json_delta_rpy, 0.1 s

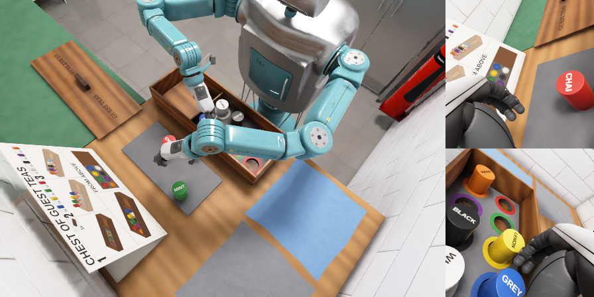R 477 -37 85, 0 0 -100, 40 92 0, 50, tips 15 14 124, 21 79 125, 4 80 126. L 671 27 115, 0 0 -100, -66 75 0, 65, tips 15 -7 124, 22 -87 125, 4 -87 125. Base. Camera 818 319 844, -34 -27 -90, -67 74 3

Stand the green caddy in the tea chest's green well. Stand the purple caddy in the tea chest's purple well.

{"right": {"position": {"x": 1.5, "y": 1.4, "z": 11.0}, "rotation": {"roll": -0.3, "pitch": -0.6, "yaw": 1.0}, "grip": 0.54}, "left": {"position": {"x": 3.8, "y": 3.8, "z": 1.1}, "rotation": {"roll": 0.0, "pitch": 0.0, "yaw": 0.5}}}
